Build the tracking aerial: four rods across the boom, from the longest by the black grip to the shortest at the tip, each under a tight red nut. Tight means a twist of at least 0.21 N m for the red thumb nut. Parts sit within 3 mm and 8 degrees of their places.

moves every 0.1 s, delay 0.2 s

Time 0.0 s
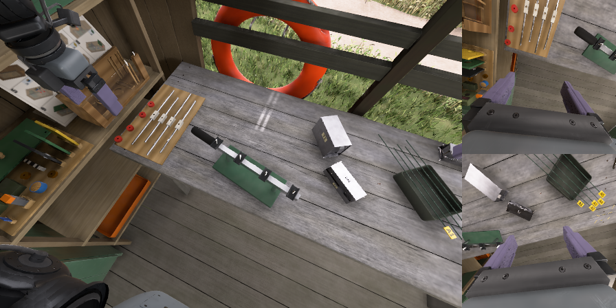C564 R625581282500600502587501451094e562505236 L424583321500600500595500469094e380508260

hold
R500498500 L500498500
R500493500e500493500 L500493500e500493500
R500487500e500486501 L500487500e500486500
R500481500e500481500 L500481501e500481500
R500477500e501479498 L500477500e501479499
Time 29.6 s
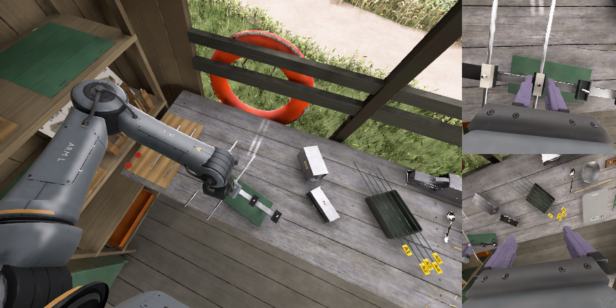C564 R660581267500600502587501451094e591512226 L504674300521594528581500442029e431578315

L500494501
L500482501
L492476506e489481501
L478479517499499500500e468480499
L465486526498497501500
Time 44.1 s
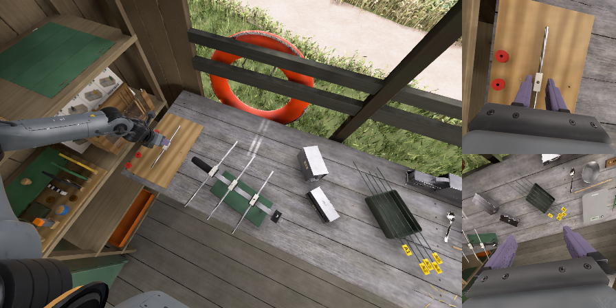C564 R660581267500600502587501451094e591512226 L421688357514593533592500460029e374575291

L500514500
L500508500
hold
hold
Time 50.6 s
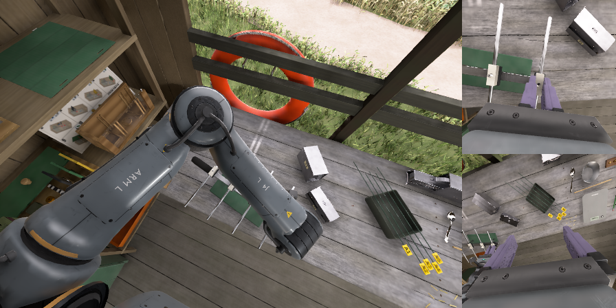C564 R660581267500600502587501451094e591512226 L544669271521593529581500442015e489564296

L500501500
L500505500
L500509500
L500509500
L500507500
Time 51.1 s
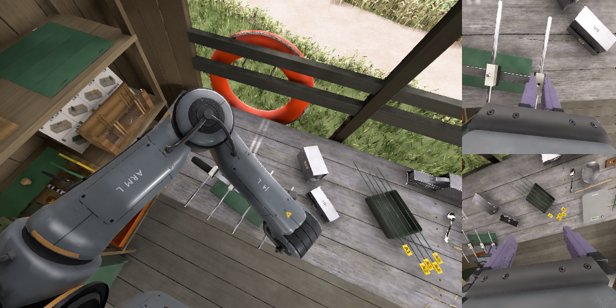C564 R660581267500600502587501451094e591512226 L544671271521593529581500442015e489565295

L500504500
L500502500
hold
hold
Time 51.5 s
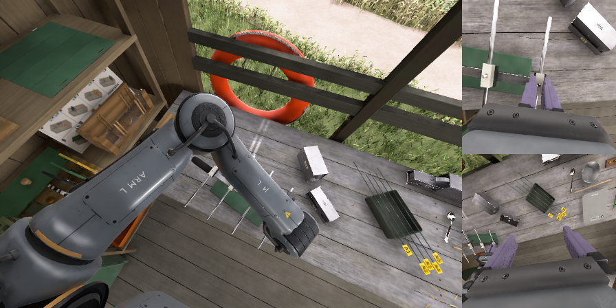C564 R660581267500600502587501451094e591512226 L544673271521593529581500442015e489567295

L500501500500500500514
hold
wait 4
L500493500
L500482500500499500500
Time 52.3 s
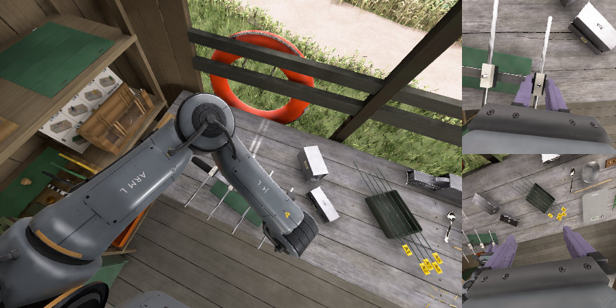C564 R660581267500600502587501451094e591512226 L544674271521593529581500442029e489567295

L491477506498496498500
L476478515494490496500e468482523
L463485523492485495500
L458494527492483494500
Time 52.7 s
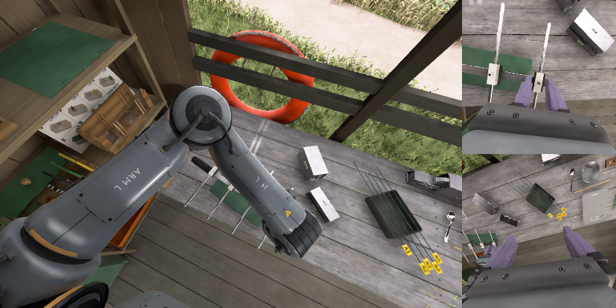C564 R660581267500600502587501451094e591512226 L541666273522594528584497446029e482561300

L455500527492480494500
L453500528492478495500
L454500529493476495511
L454501530493474495500e440499511
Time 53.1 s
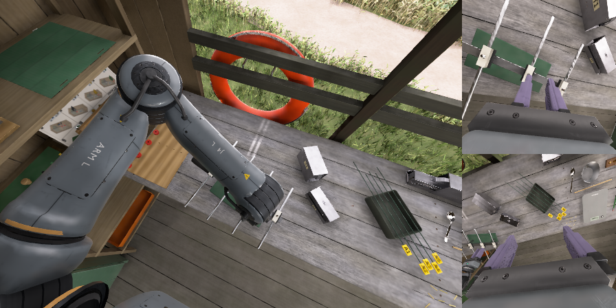C564 R660581267500600502587501451094e591512226 L522664284523595523595484473029e456561313

L454501529494472495500
L454500529495470495500
L454500530496469495500
L453500530497468495500
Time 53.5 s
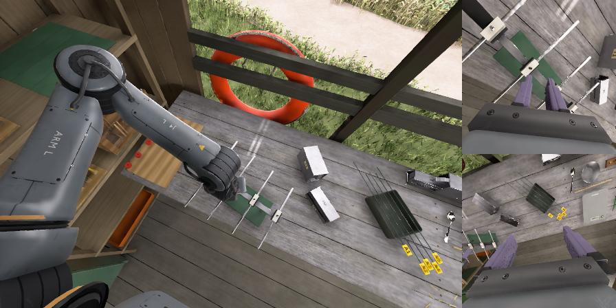C564 R660581267500600502587501451094e591512226 L502664297521595523596475515033e429561316

L453500530497467495500e449501490
L453500530497467495500e450501486
L454500531498466495500e452502482
L453500530498466495500e456504481
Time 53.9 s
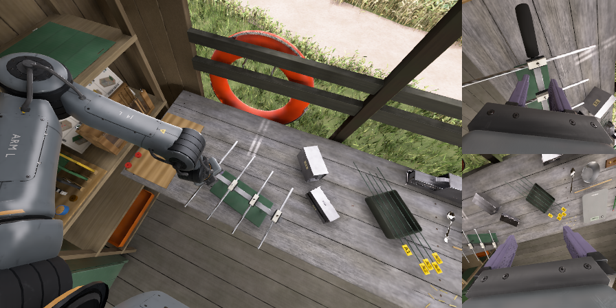C564 R660581267500600502587501451094e591512226 L484664309517595526578471555040e411562313

L453500530498466494500e459503480
L453500530499466494500e463503479
L454500530499466494500e467504478
L453500529498466494500e470505478
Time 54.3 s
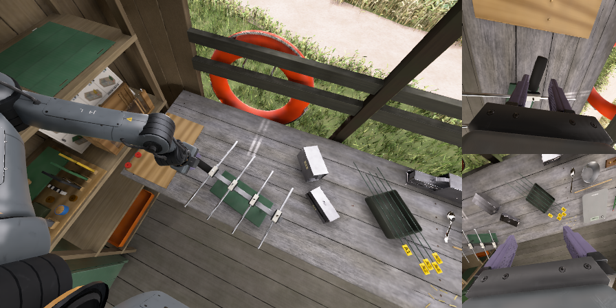C564 R660581267500600502587501451094e591512226 L460664324509595531531468590040e386564302

L453500529497467494500e475503480
L453500529497468495500
L453501528497469495500
L454502527496470495500
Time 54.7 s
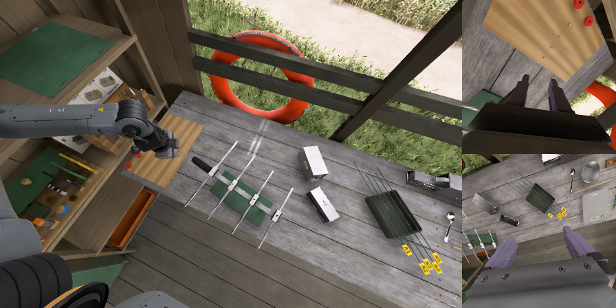C564 R660581267500600502587501451094e591512226 L439664337502595530479471593040e375566293

L454505528495471496500
L454508528495473497500
L456514526494474497500e506501506
L458520524493476497500e511501511
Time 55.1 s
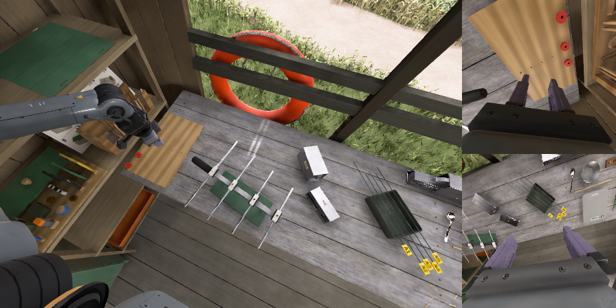C564 R660581267500600502587501451094e591512226 L419665349497597523438480576040e371567289

L464529521493478498500
L473540515493480499500
L484541508493484500500
L493535503495489500500
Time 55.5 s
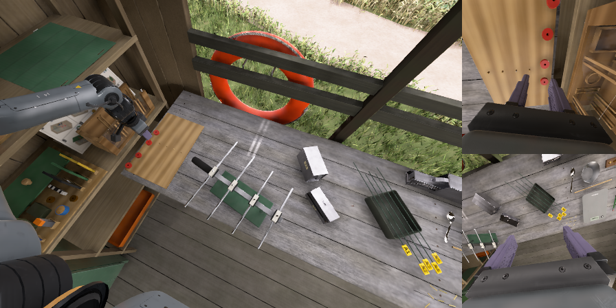C564 R660581267500600502587501451094e591512226 L403674358495599512416489554040e376569294

L499523501498494500500
L500510499499498500500
L500501500
hold
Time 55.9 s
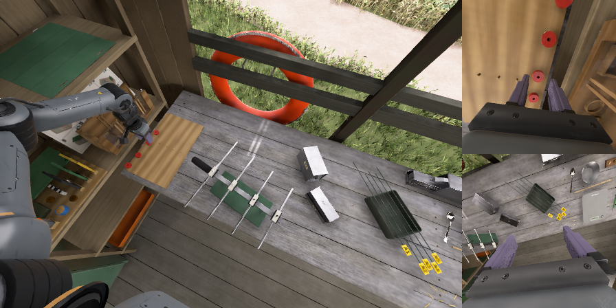C564 R660581267500600502587501451094e591512226 L399690360494600503408493538040e386577301

hold
hold
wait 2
L500509500
L499518500
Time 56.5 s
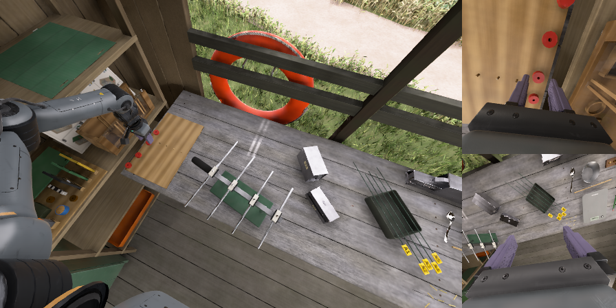C564 R660581267500600502587501451094e591512226 L399690360494600503408493538040e386576301

L500519500
L500513501
L500507500
L500502500
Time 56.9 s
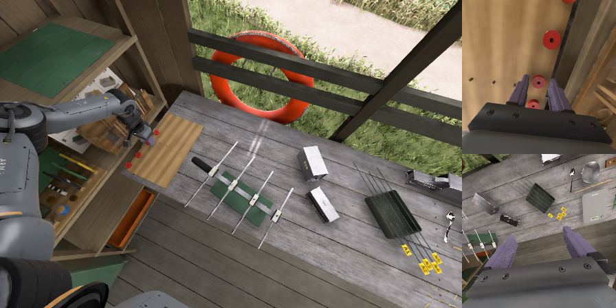C564 R660581267500600502587501451094e591512226 L398696360494600503408493538040e389581302

hold
L500500500500500500460
hold
hold
hold
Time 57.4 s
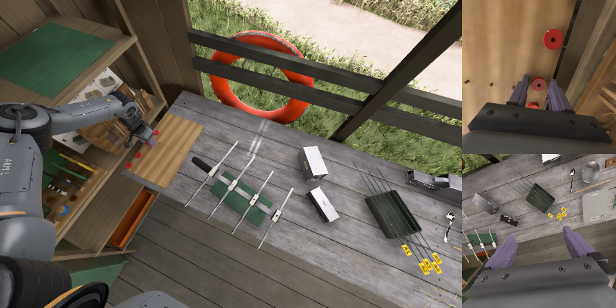C564 R660581267500600502587501451094e591512226 L398697361494600503408493538040e389581302

hold
hold
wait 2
L500487500e496490500
L500473500501500500500
